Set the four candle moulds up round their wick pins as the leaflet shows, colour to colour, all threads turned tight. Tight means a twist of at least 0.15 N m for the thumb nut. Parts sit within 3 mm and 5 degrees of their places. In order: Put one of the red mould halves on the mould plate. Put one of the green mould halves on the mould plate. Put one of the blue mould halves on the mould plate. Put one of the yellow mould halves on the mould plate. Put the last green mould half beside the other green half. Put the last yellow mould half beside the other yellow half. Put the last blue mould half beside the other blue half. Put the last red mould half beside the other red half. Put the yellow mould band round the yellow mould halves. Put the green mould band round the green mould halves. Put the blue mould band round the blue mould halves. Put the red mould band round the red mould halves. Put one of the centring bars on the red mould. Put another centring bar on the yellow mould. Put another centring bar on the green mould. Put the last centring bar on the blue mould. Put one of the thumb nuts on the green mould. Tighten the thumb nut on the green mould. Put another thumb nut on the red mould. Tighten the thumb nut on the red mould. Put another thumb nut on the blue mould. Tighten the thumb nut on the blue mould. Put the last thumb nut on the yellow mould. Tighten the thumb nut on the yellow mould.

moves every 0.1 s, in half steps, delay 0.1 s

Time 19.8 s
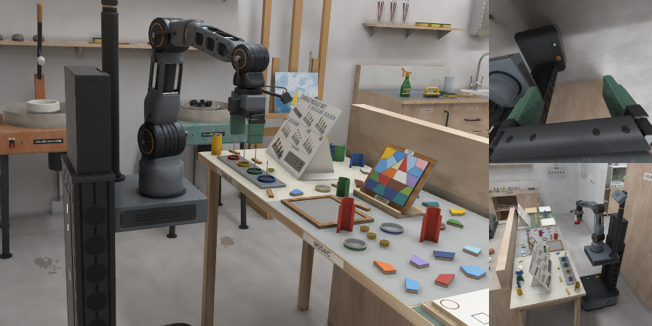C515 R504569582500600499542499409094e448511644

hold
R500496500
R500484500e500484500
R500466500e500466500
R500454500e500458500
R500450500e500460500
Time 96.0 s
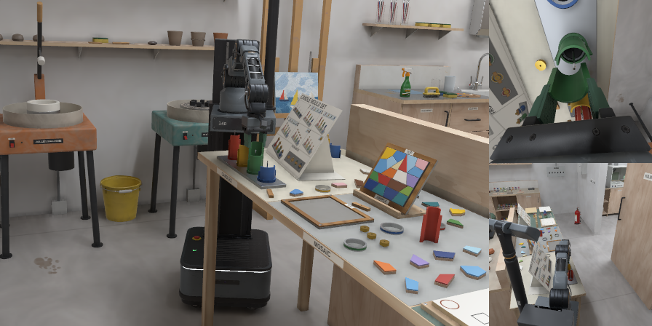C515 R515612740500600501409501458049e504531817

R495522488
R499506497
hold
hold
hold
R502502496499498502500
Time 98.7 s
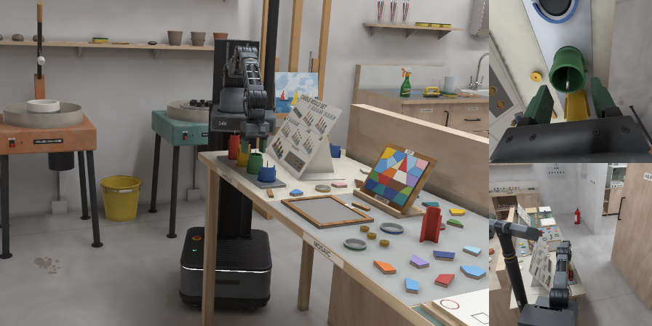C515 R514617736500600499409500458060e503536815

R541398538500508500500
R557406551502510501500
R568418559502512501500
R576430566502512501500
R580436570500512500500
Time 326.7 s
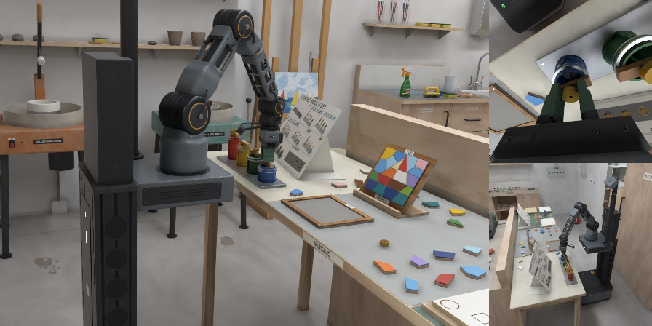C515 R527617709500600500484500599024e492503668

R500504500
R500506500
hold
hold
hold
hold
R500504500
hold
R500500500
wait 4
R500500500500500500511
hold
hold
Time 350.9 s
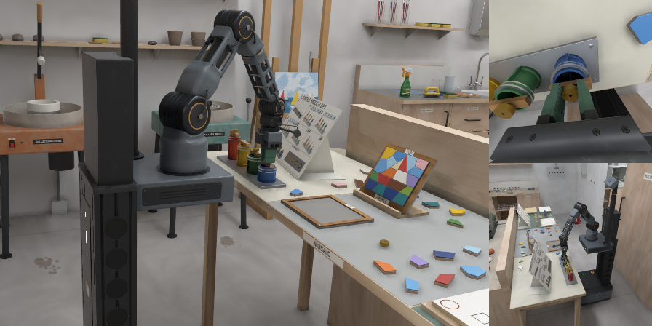C515 R528618709500600500528500404023e493503668

R500498500498606499500
R500498500498608499500
R500498500498608499500
R500498500498606499500
R500498500498608499500
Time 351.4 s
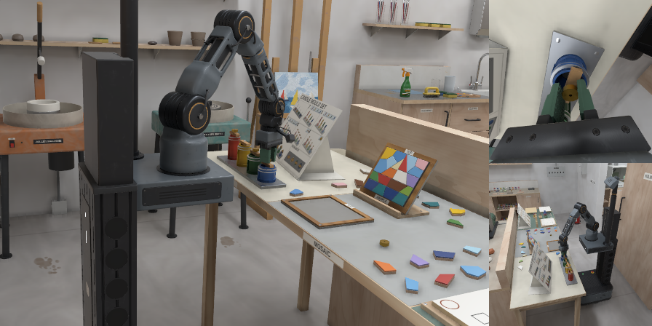C515 R528618709500600500440500420023e493503668

R500498500497606501500
R500498500499608502500
R500498500500608500500
R500498500498594499511
R500498500500516500500
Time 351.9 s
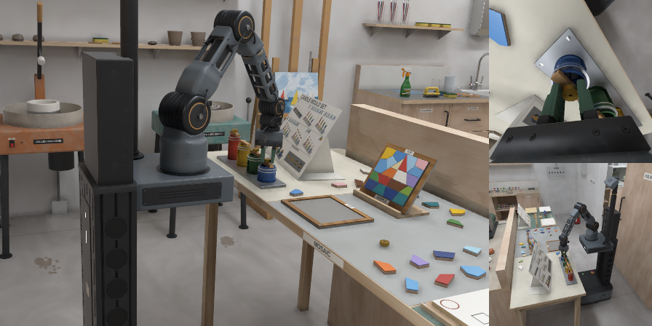C515 R528618709500600500402500521023e493503668

R500498500500434500500
R500498500500400500500
R498500499502392501500
R498500499501392503500
R500500500500392500500
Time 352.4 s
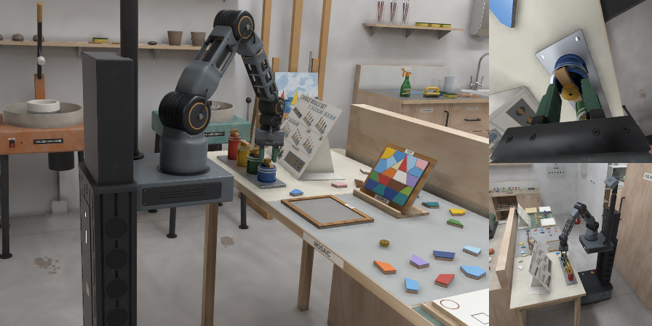C515 R528618709500600500404500474034e492503668

R500502500500394500500
R500500500500392500500
R500500500502392501500
R500500500502392501500
R501500498500392500500
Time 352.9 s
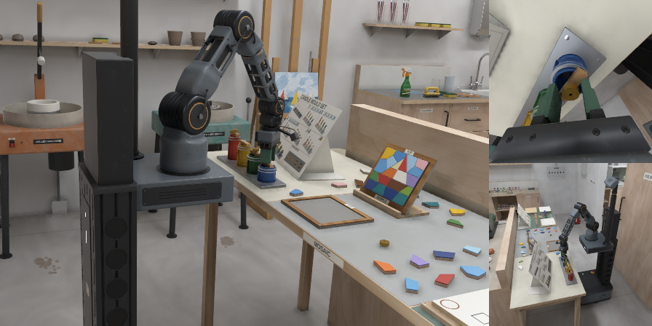C515 R528618709500600500463500407034e492503668

R500500500500392500500
R500500500500394500500
R500500500500392500500
R500500500501394503500
R500500500501392503500
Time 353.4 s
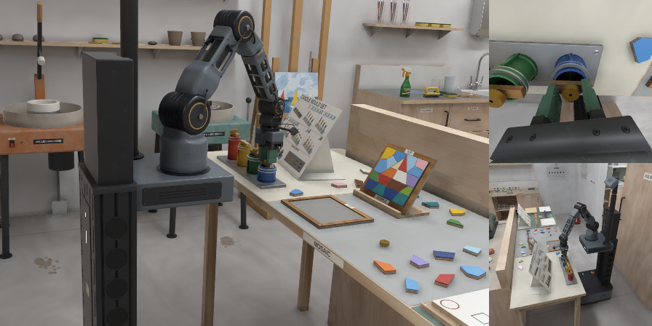C515 R528618709501600500568500427034e492503668

R500500500500394500500
R500500500501392498500
R500498500502394501500
R500498500502394501500
R500500500500392500500
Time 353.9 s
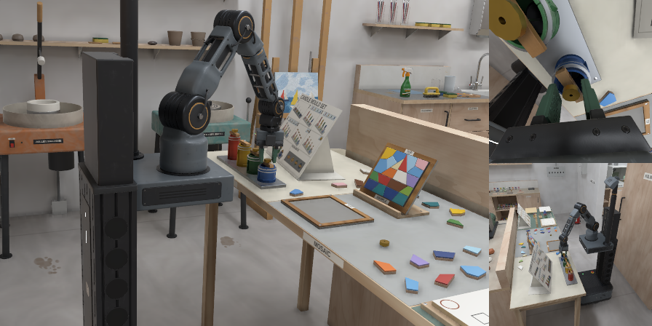C515 R528618709500600500598500521034e493503668

R501500498500392500500
R500500500502392501500
R500500500502394501500
R500500500500394500500
R500500500500392500466
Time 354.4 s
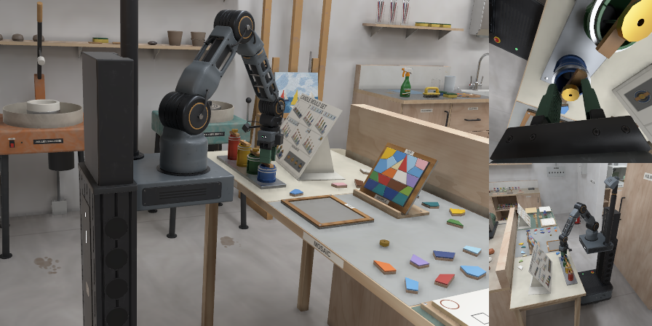C515 R528618709500600500533500595034e493503668

R500500500502394501500
R500500500502402501500
R501500498500438500500
R500500500500478500500
R500500500
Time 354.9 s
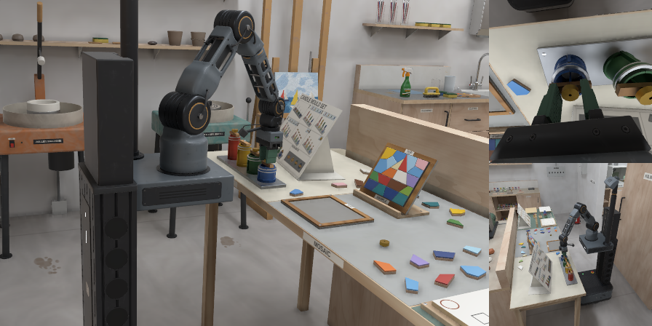C515 R528618709500600500448500585027e493503668

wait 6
R500502500
hold
hold
R500502500500546500500
R500502500500592500500
R500502500498606499500
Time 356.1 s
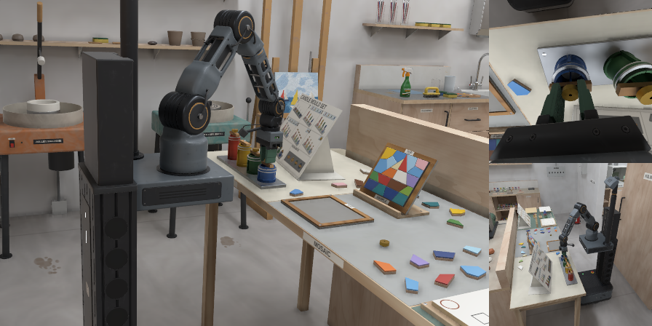C515 R528618709500600500459500591023e493503668

R500502500498608499500
R500502500498608499500
R500502500498608499500
R500502500498608499500
R500502500498608499500
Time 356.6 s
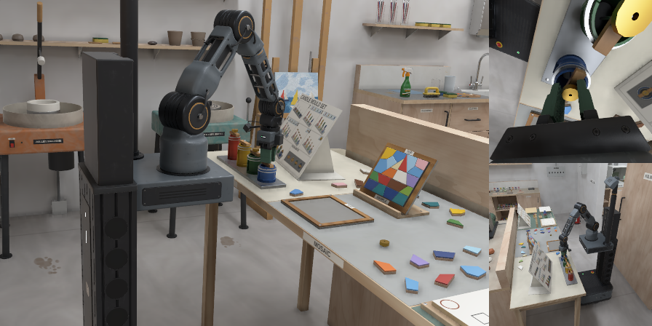C515 R528618709500600501556499583023e493503668

R500502500497606501500
R500502500497606501500
R500502500499608502500
R500500500500608500500
R500500500498606499500
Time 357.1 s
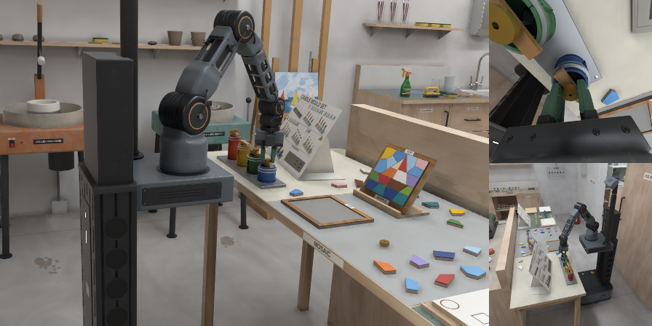C515 R528618709500600500600500494023e493503668

R500500500498606499500
R500500500500608500500
R500500500500608500500
R500500500498608499500
R500500500498608499500
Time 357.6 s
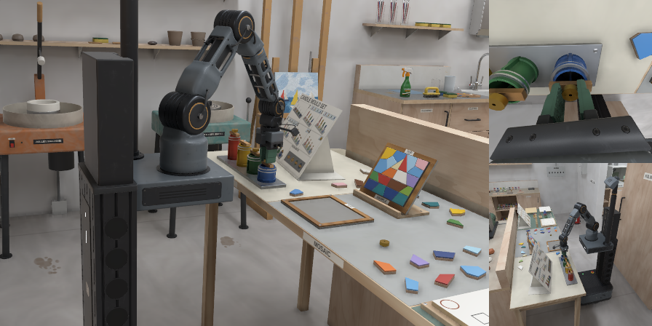C515 R528618709500600500547500412023e493503668

R500500500498608499500
R500500500498606499500
R500500500498608499500
R500500500498604499500
R500500500498578499500
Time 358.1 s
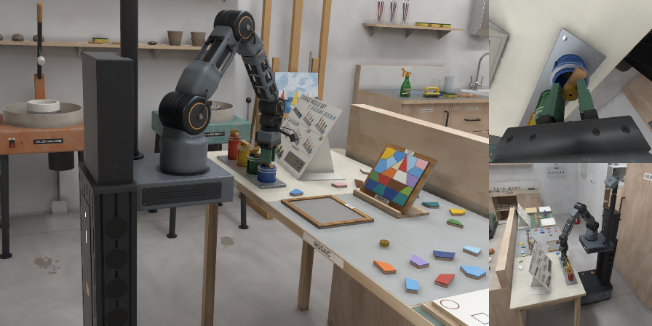C515 R528618709500600500449500414023e493503668

R500500500500550500500
R500500500500480500500
hold
hold
hold
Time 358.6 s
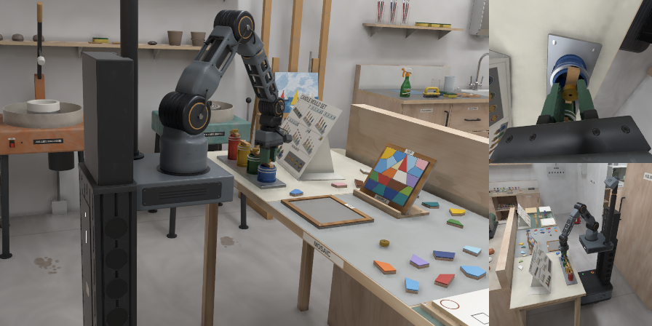C515 R528618709500600500430500429023e493503668

hold
R500500500500514500500
R500500500500530500500
R500500500500538500500
R500500500500538500500
R500500500500536500500
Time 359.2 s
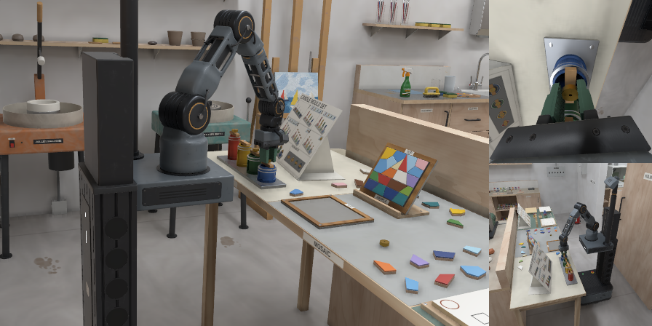C515 R528618709500600500421500439023e493503668

R500500500500534500500
R500500500500522500500
R500500500500510500500
hold
hold
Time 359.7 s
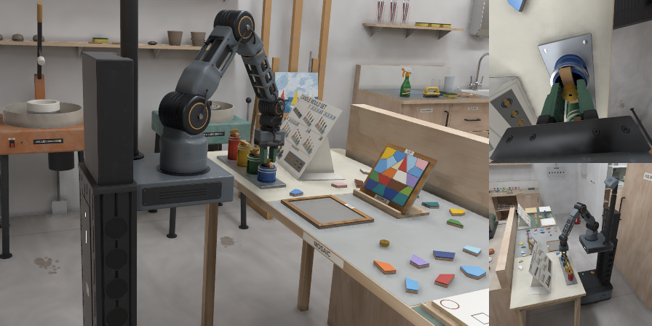C515 R528618709500600500408500461023e493503668

R500500500500502500513
hold
hold
hold
hold
hold
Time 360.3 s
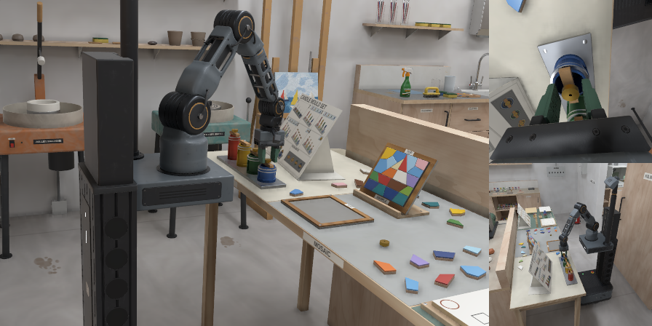C515 R528618709500600500408500462036e493503668

R500490500
R499476502500498500500
R505472491499492502500
R518480471499482502500
R535490446500470500505
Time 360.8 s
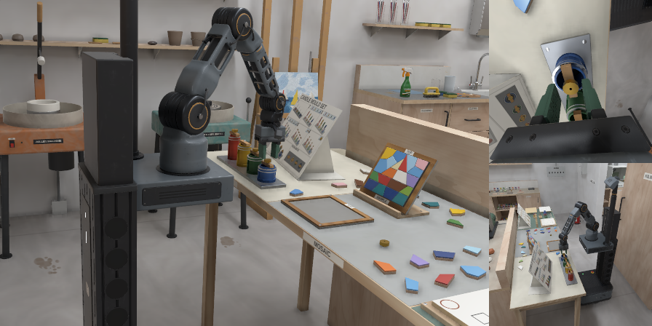C515 R529613708500600500409500458036e491501666

R546494427500458500500
R551496416500448500500
R555498409500440500500
R554500411500438500500
R555500414500438500500
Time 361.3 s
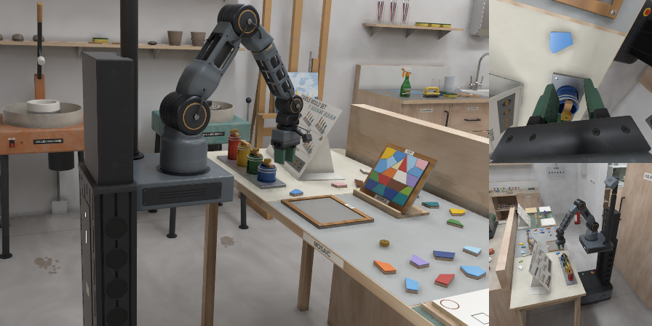C515 R542612686500600500438500422041e496499656

R552502415500438500500
R550502420500438500500
R550504420500438500500
R547506421500438500500
R545508420501438498500
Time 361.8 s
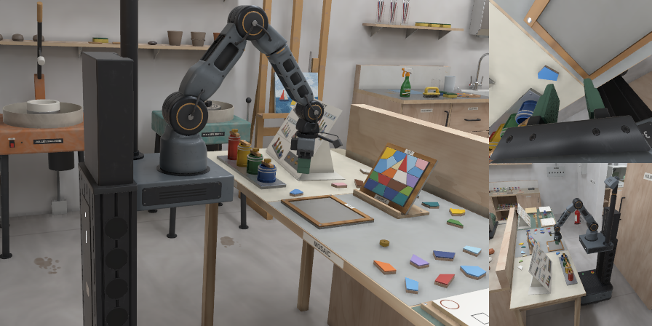C515 R555612666499600500486500401041e502500646

R546508422501438498500
R543510423500438500500
R543514423498438499500
R545514424499438497500
R546514422501438498500
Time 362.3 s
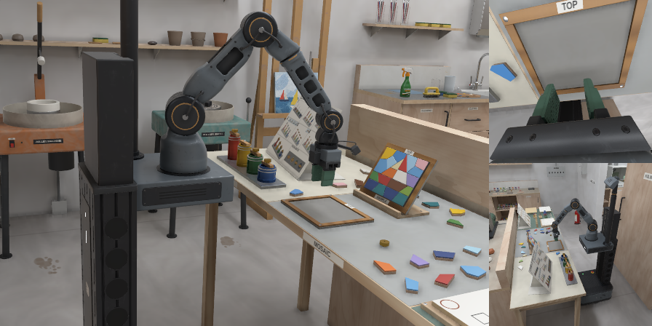C515 R568616642500600500550500413041e510504637

R545516424500440500500
R545518424500438500500
R546518422500438500500
R548516419499438497500
R550516420499438497500
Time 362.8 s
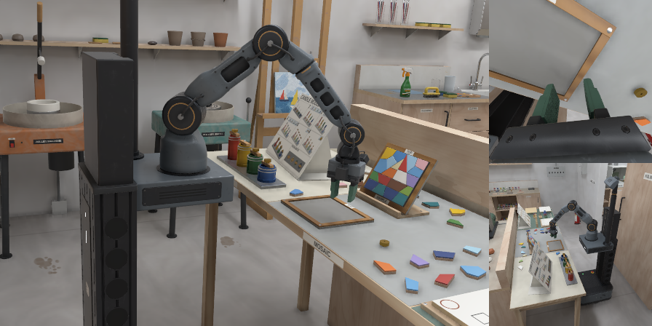C515 R581620620499600501589501455041e519512627

R550518418501438498500
R553520417500438500500
R556522412500438500500
R553522413501442498500
R550522420499448497500
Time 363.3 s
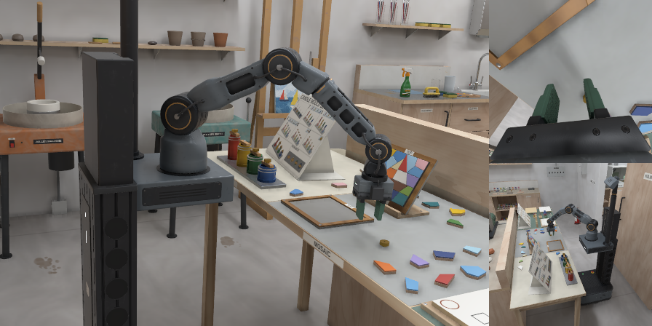C515 R595625596499600501599501513041e527526615

R541522436499458497500
R530522457499470497500
R517518477498482499500
R506508492500494500500
hold
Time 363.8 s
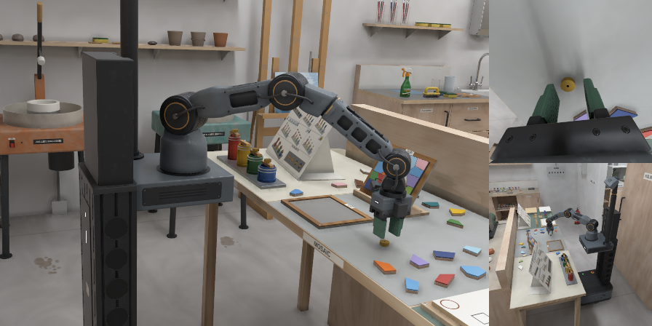C515 R603631583499600500591501542041e532542607

hold
hold
hold
R495512497
R491526495498500499500
R493532496
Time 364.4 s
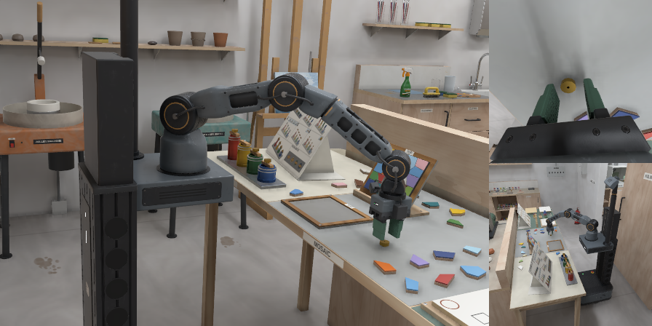C515 R603631583500600500591500541041e532542607

R498528499
R500518500
hold
hold
R500500500500500500472
hold
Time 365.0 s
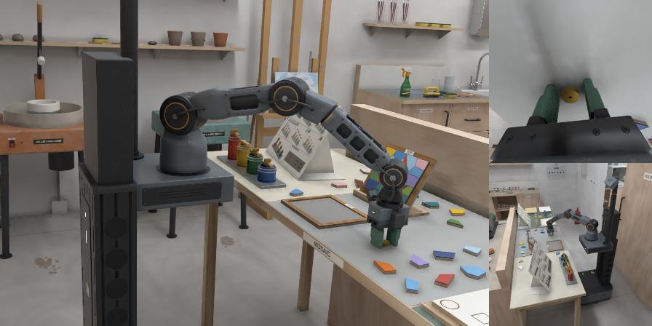C515 R602637583500600500591500541041e533545606

hold
hold
hold
hold
hold
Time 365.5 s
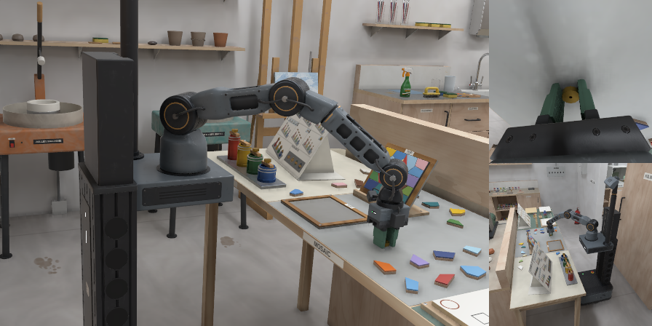C515 R602637582500600500591500541025e533545606

hold
R501480498
R501462498
R494462511500496500500
R483472532500492500500
R469474558500486500500
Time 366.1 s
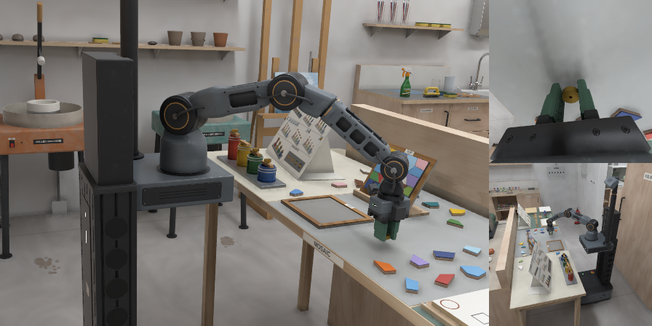C515 R601632583500600500591500542024e532541607

R458474579500480500500
R449474595500474500500
R444476604502470501500
R442476609501468503500
R440476608499466502500
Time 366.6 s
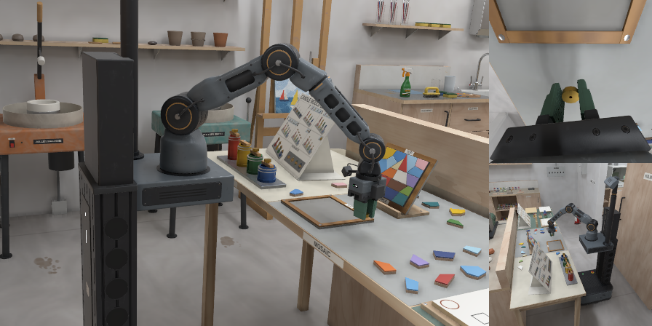C515 R591625603501600499582500558024e525522619

R440478608500464500500
R442478609502464501500
R442480609502464501500
R442480609502464501500
R439480610501462503500
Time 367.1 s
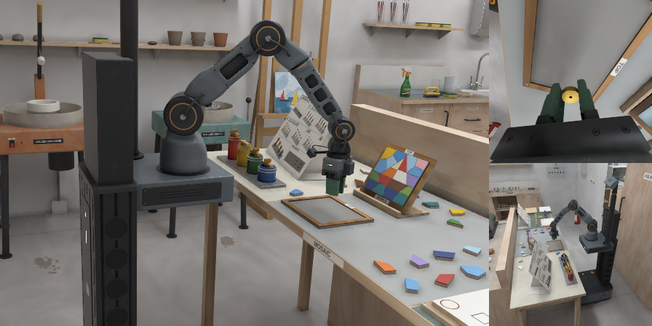C515 R575619633501600499558500581024e515508634

R440482608499462502500
R440484608500460500500
R439484610502460501500
R439484610502462501500
R439486610502462501500
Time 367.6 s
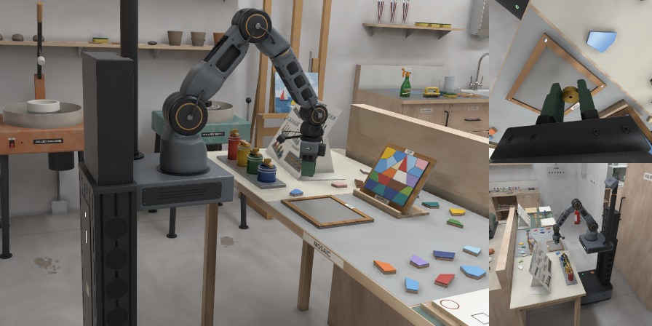C515 R556614666501600499522501598024e504501647

R439486610502460501500
R438488608501462503500
R437488609500462500500
R436488611500462500500
R436488611502464501500
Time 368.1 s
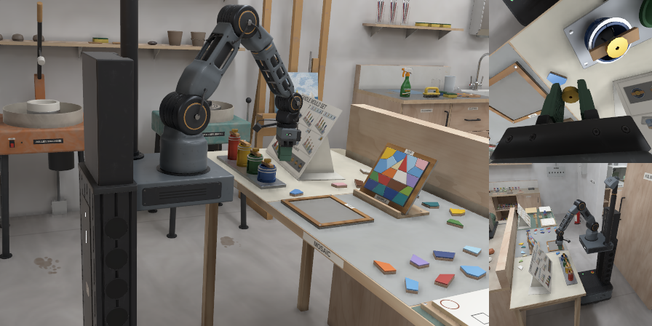C515 R539611696501600499485501599024e494499659

R437488609502464501500
R437488609501466503500
R436488611502466501500
R436490611502468501500
R435490608500470500500
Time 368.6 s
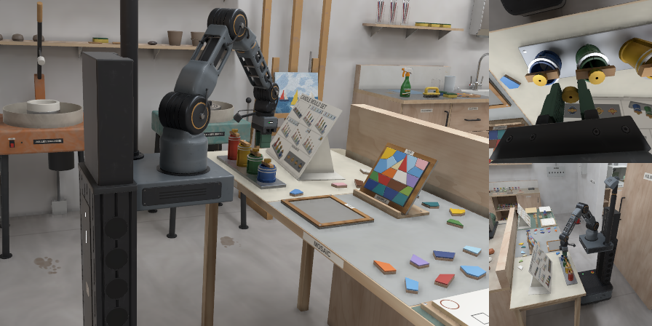C515 R521607726501600500453501589024e487503672

R441492602500476500500
R448498588502482501500
R463504564502490501500
R477508542
R490506522
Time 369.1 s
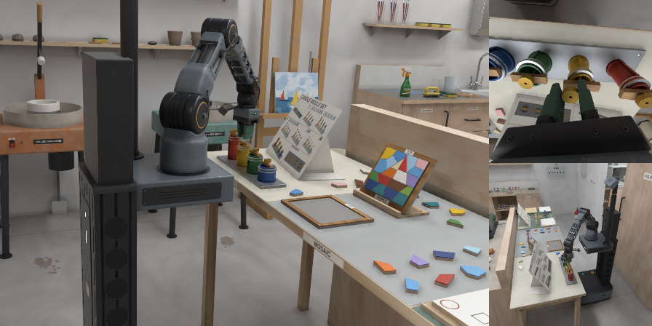C515 R507606750501600500437501577024e481511684

R496502507
hold
hold
hold
R505502503
R509504505
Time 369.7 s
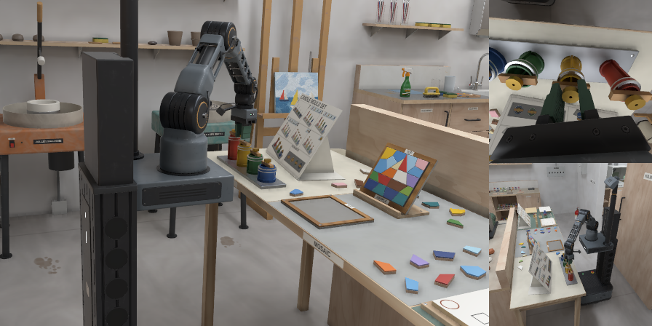C515 R505607753501600500437500577024e480512686

R509504505
R508504506
R506504506
R504508502
R500510500
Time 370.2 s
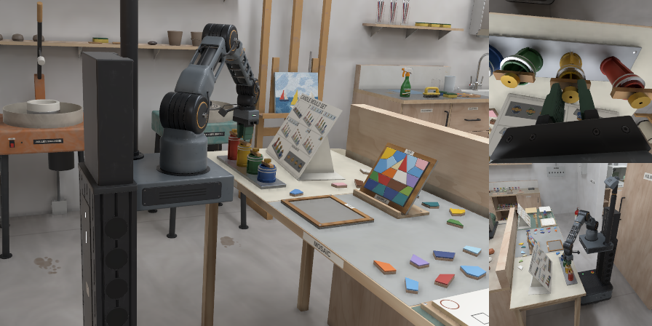C515 R507608755501600500437500577024e482514687

R500512500
R500510500
hold
R502502501
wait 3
R502504501
R502504501500520500500
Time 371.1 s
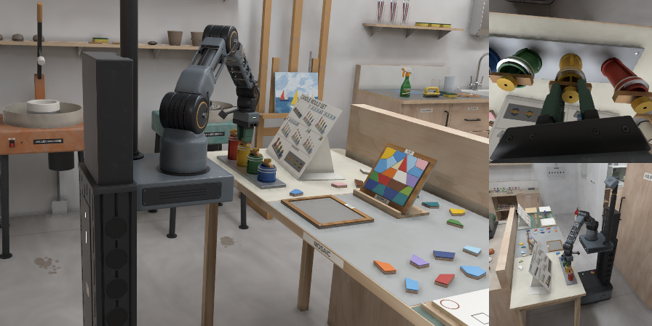C515 R507610755500600500437500577024e482515688

R502504501500560500500
R502504501500592500500
R502504501500602500500
R503504499498604499500
R503504499498606499500
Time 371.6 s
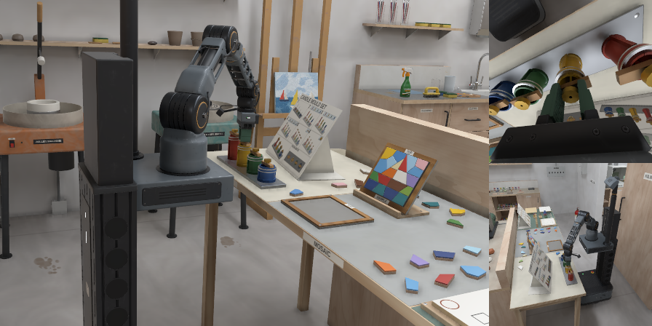C515 R507610755500600500491500600024e482515688

R503504499498604499500
R501504498498604499500
R502504496498604499500
R502504496498604499500
R502504496498604499500
